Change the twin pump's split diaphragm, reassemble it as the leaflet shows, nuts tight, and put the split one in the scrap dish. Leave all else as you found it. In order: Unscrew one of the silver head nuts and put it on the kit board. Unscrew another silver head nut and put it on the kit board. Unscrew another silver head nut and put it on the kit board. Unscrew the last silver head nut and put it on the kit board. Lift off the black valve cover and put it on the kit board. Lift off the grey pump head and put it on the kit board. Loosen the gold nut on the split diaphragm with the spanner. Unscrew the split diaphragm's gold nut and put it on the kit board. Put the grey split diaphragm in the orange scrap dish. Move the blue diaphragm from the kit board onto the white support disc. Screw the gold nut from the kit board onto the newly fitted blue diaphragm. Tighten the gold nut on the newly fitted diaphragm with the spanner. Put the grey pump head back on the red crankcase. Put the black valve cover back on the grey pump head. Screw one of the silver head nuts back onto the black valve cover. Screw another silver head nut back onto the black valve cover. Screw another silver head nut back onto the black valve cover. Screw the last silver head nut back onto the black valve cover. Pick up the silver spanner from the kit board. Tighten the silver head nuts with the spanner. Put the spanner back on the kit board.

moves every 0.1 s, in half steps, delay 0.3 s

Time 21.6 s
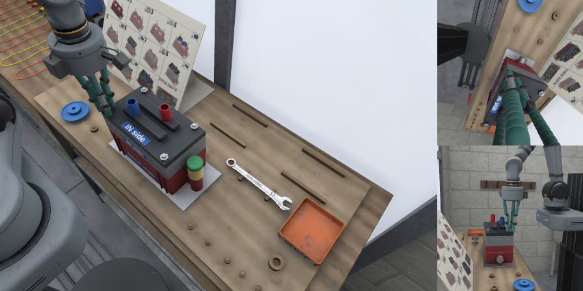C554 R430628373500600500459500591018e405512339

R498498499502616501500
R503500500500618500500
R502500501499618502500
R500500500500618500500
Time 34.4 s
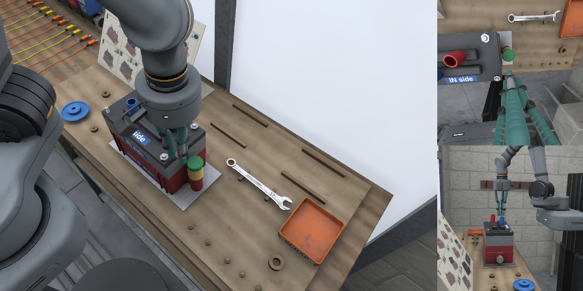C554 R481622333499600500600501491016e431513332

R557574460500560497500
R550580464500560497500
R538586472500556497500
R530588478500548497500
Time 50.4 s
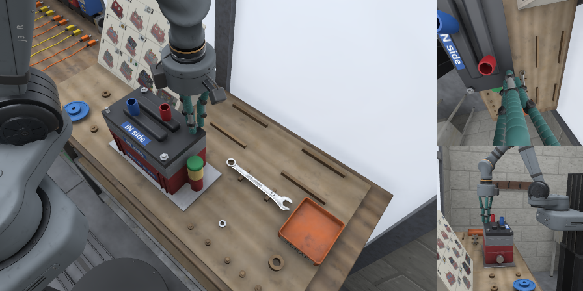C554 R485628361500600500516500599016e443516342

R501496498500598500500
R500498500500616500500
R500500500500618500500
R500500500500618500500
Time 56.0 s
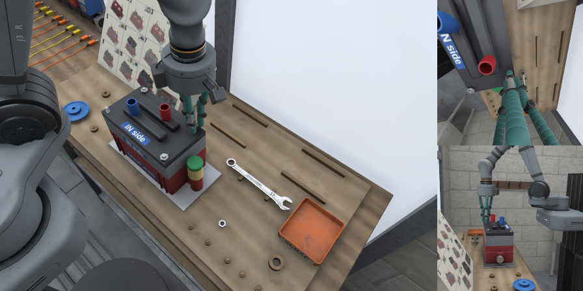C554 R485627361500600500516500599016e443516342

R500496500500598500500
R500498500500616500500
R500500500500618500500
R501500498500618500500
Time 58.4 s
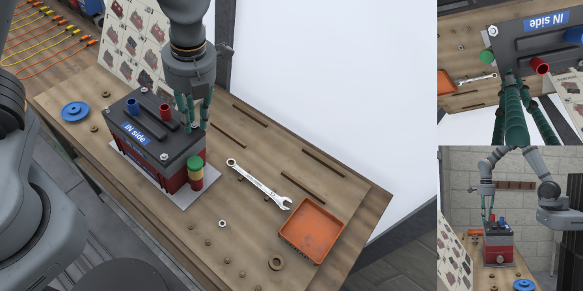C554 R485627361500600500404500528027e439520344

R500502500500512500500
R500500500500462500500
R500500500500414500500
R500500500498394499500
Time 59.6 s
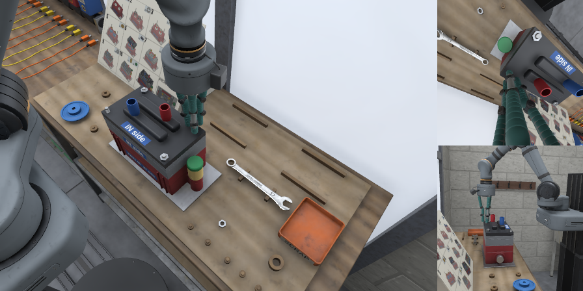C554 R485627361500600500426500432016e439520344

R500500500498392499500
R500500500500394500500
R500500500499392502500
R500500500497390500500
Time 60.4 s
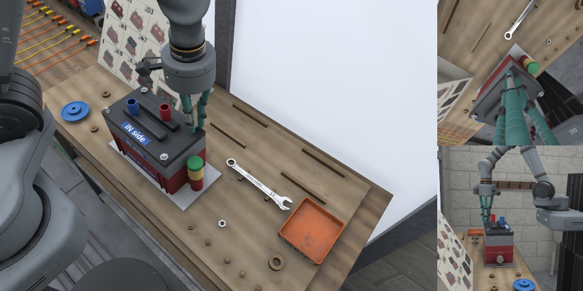C554 R485627361500600500574500432016e441518343

R500498500498392499500
R502496501499392502500
R501498498499398502500
R501498498500436500500
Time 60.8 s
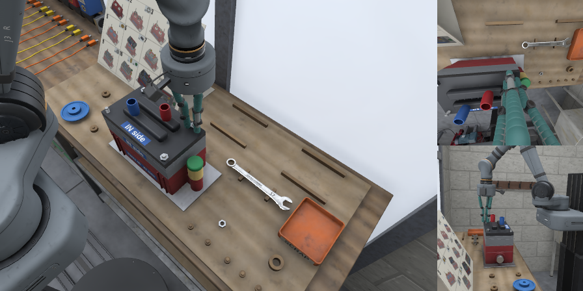C554 R485627361501600500600499508016e441517343

R500498500
hold
R500502500500500500500
hold
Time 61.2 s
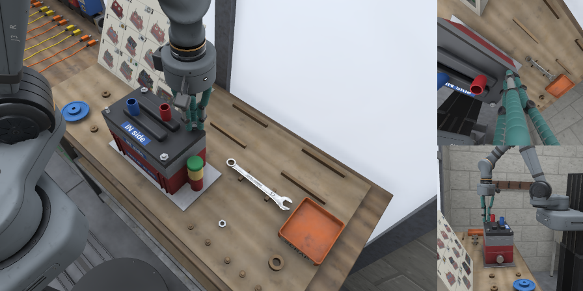C554 R485626361500600500578500562016e442516342

R500498500
R500486500
R500474500500502500500
R505470494500516500500
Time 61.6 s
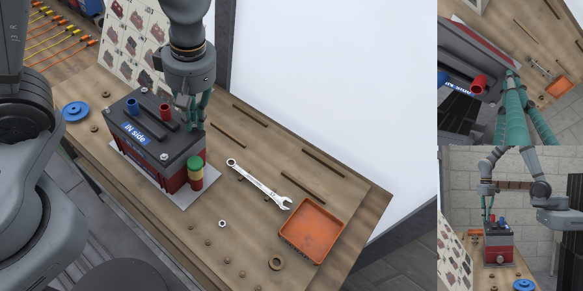C554 R485627361500600500578500562016e442516342

R515476483500536500500
R533496462500560500500
R552512444500580500500
R561528434502582501500
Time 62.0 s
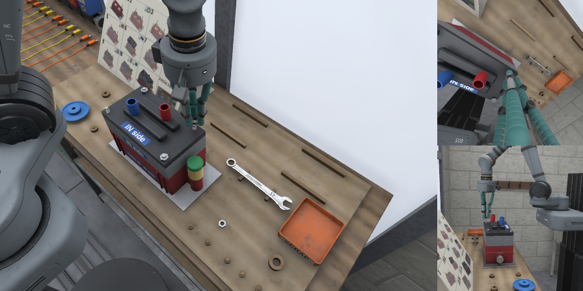C554 R486621360501600500583500555016e440515341

R561538431500576500500
R560546432500572500500
R557550435500568497500e561532479
R557554438500566497500
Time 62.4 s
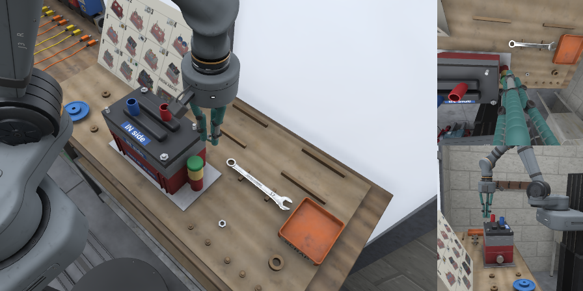C554 R497625347499600500600501501016e448517338

R553558440498566499500
R553562443498564499500
R549568447500564497500
R541572453500566497500
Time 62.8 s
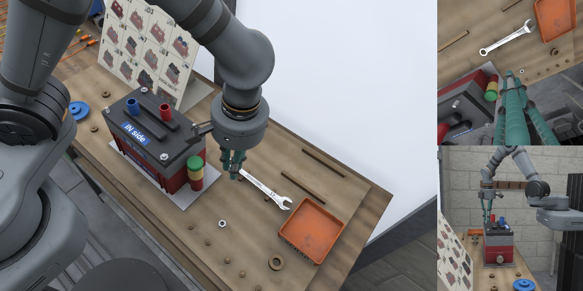C554 R509637333499600500587501451016e463523333

R533572462500562497500
R521568476500542497500
R512558489500518497500
R504552498
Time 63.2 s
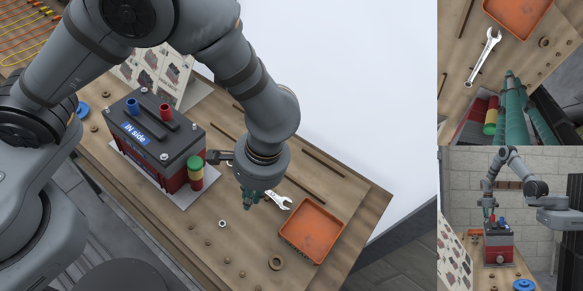C554 R519652322499600500553500415016e478534326

R500544500
R499534502
R499524502500500500500
R500512500
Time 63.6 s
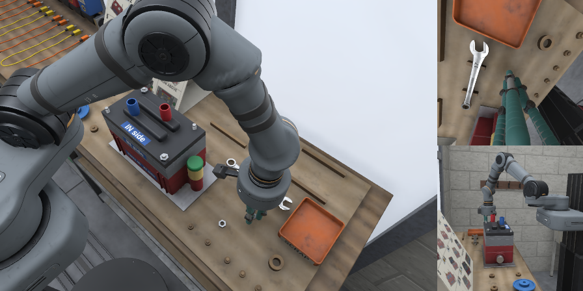C554 R521665319500600500540500408016e485543324

hold
R500502500
hold
hold
R500500500500500500513
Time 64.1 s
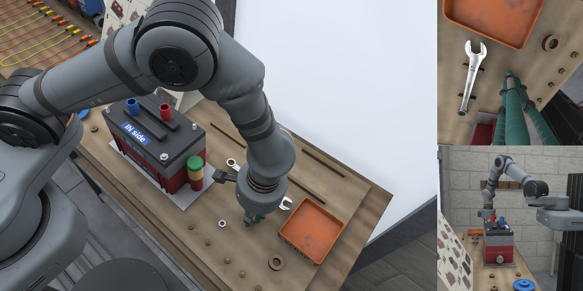C554 R521669319500600500540500408016e488547323

R500498500
hold
R500498500
hold
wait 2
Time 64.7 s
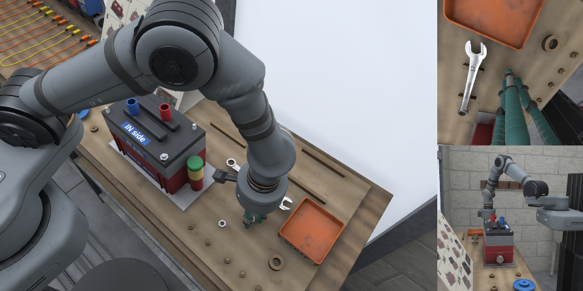C554 R521669319500600500540500408028e487546323

hold
R500480500
R499458502
R497434503500502500500
R493416508500506500500
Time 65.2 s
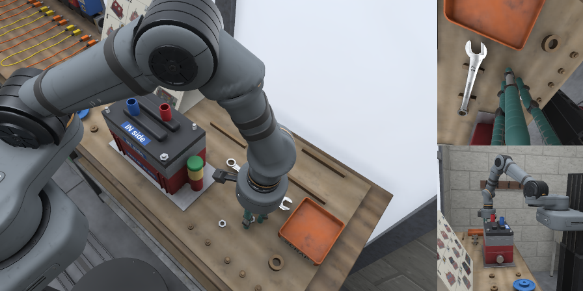C554 R521668319500600500540500408029e487546323

R484408515500518500500
R472408526502530501500
R461414538502534501500
R455420545500536503500
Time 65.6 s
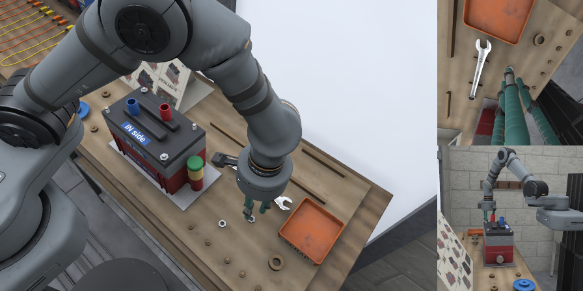C554 R520653321501600500537499407029e481537324

R449428551500536503500
R447434557500536500500
R440440559499534502500
R437444562500534503500
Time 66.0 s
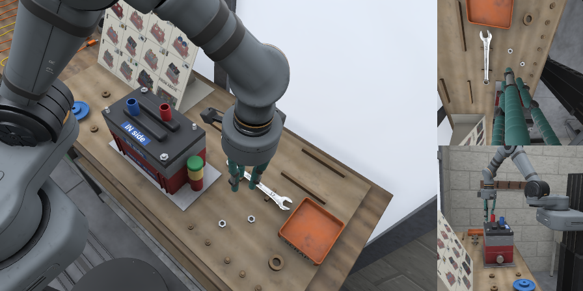C554 R512634329501600500511500401029e466525329

R436450564502534501500
R436456564502534501500
R433460567500536503500
R432464568500536503500
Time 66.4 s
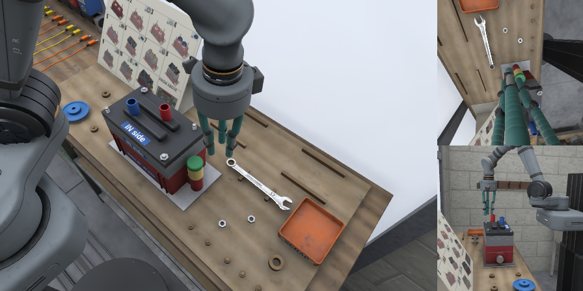C554 R499621342501600499485500401029e449518335

R434470569502534501500
R434474569502534501500
R429478571502538501500
R429484571502540501500
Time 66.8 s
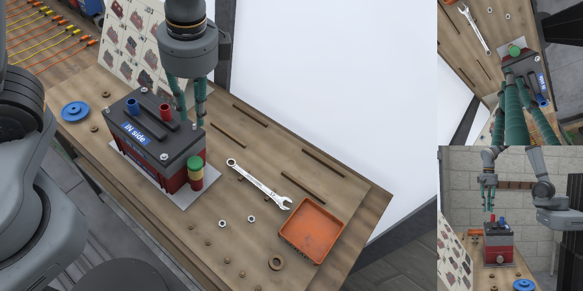C554 R484612357501600499459500409029e434515339

R428490573502540501500
R428498573502542501500
R429512571502546501500
R435526565502548501500e474516530
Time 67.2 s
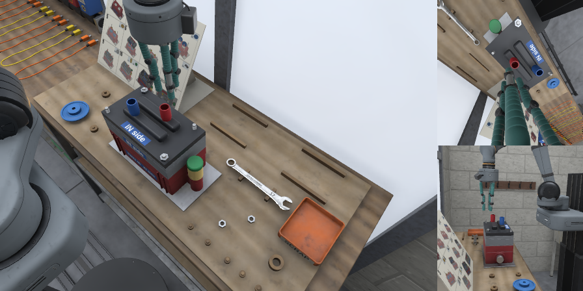C554 R469608373501600500435500424029e423514342

R449542551502542501500
R465552533503532500500
R483548520503520500500
R495536506
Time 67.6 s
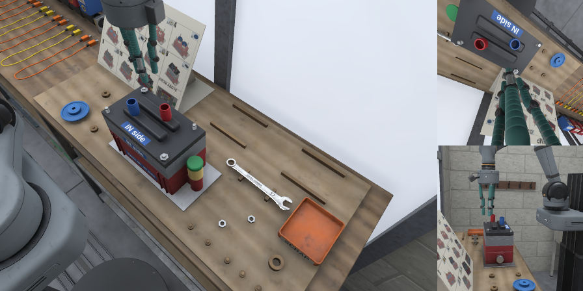C554 R454611388500600499413500450029e417516347

R500518500
R501504498
hold
R500500500
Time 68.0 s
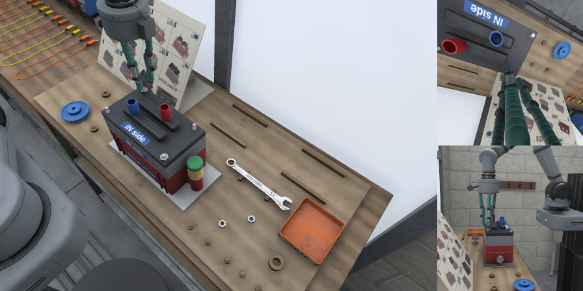C554 R451621391500600500408500461029e416519352

hold
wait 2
R500516500500508500500
R500532500500514500500
R500536500499510502500
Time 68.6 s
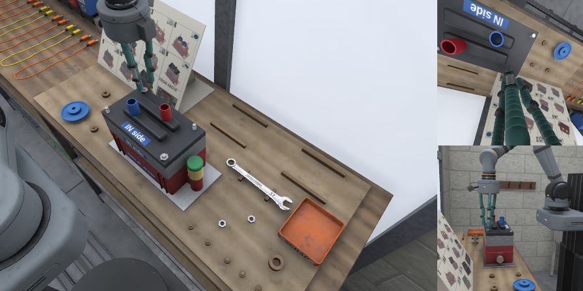C554 R451621391500600500408500461029e416519352

R500528500500504500500
R500516500
R498504499
hold
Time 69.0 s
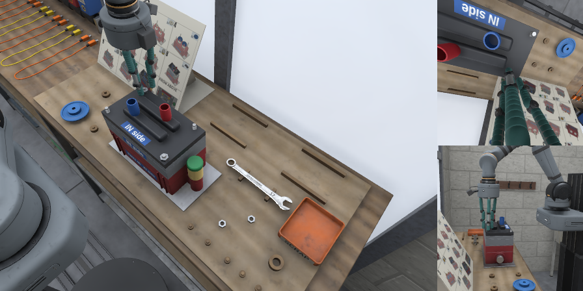C554 R451626391500600500405500467029e418521354

hold
hold
R500500500500500500471
hold
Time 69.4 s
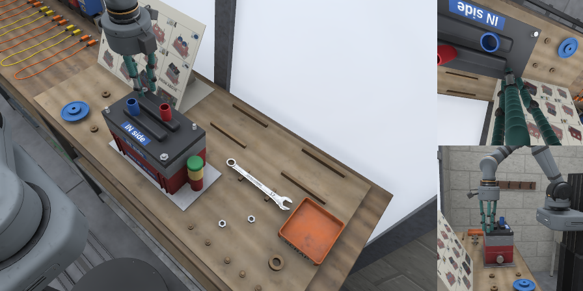C554 R451628391500600500405500468029e418521354

hold
hold
hold
hold
hold
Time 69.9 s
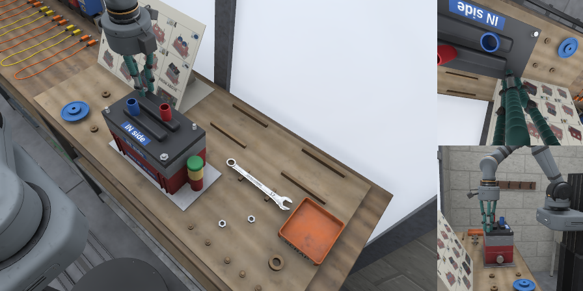C554 R451628391500600500405500468017e418521354

hold
hold
hold
R502500501500492500500
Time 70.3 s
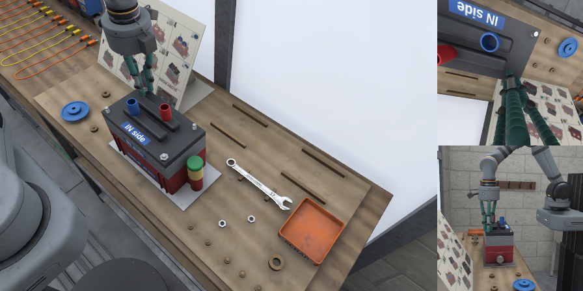C554 R451628391500600500405500468016e418521354

R502500501500480500500
R502500501500462500500
R502500501500448500500
R502500501498428499500
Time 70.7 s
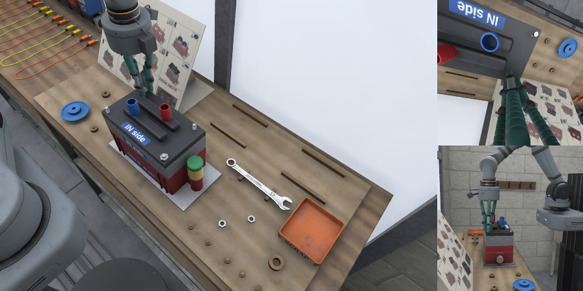C554 R451628391500600500406500466015e418521354

R502500501498418499500
R502500501500434500500
R502500501500454500500
R502500501500462500500
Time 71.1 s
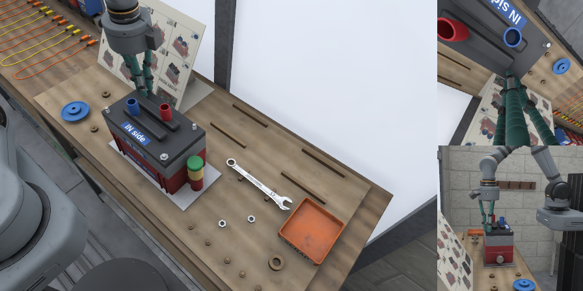C554 R451628391500600500426500433015e419521355

R502500501500466500500
R502500501500466500500
R502500501500460500500
R502500501500434500500
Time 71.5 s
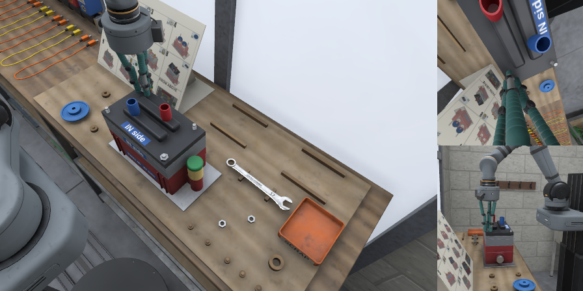C554 R451628391500600500459499409015e419520355

R502500501500408500506
R502500501500396500500
R502500501500396500500e500498500
R502500501500394500500
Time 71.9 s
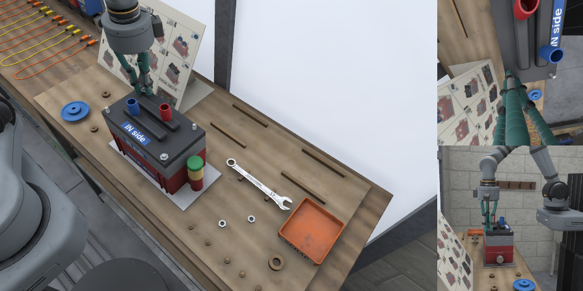C554 R451628391500600500495500400015e420519355

R502500501501394498500
R502500501500394500500
R502500501498392499500
R502500501498394499500
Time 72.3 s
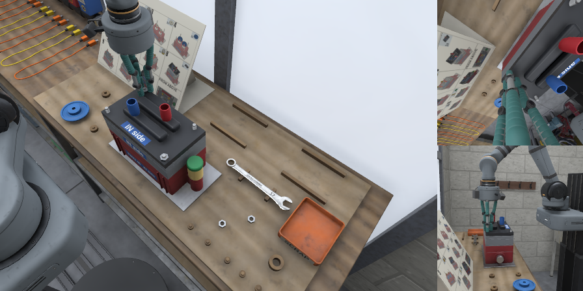C554 R451628391500600500568500427016e421519355

R502500501500394500500
R502500501500394500500
R502500501500394500500
R502500501500392500500
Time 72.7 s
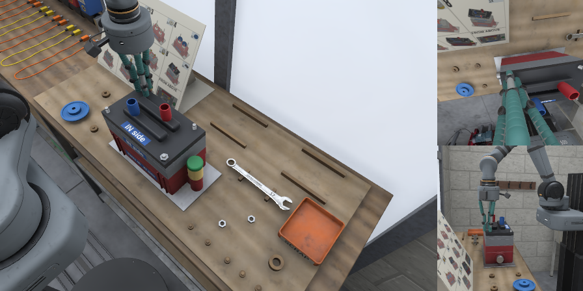C554 R451628391500600499600500499016e423517355

R502500501500394500500e503498497
R502500501500394500500
R500500500501394498500
R502500501501392498500
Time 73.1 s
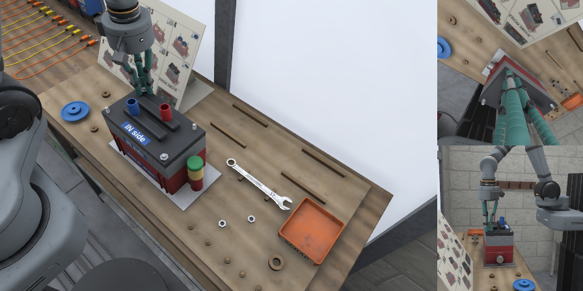C554 R451628391500600500569501572016e425516354

R502500501498400499500
R502500501498438499500
hold
hold
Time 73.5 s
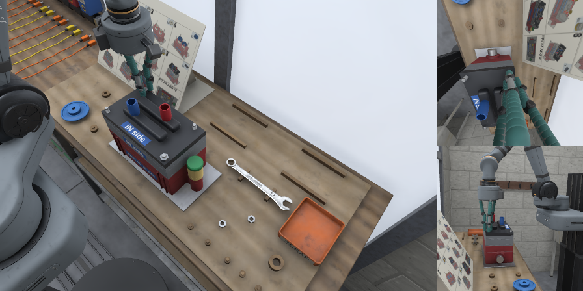C554 R451628391500600500495500600016e426516353

hold
R500500500500510500511
R500498500500526500500
R500496500500564500500
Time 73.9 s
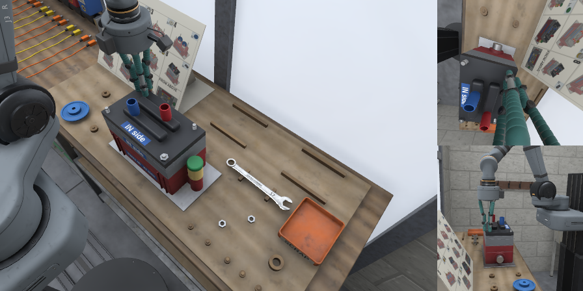C554 R451628391500600499468501595016e427516353

R500496500500600500500
R498498499500614500500
R500500500501616498500
R500500500501618498500e483506504
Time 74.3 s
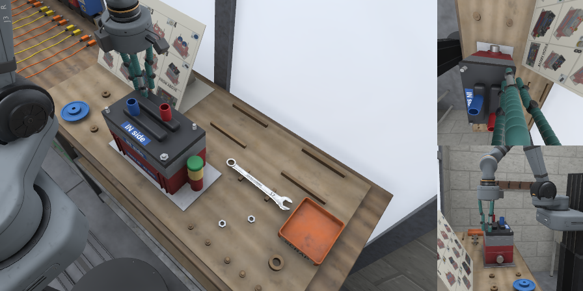C554 R451628391500600499493501600027e427516353

R500500500500618500500
R500500500500616500500
R501500498500616500500
R501500498502618501500
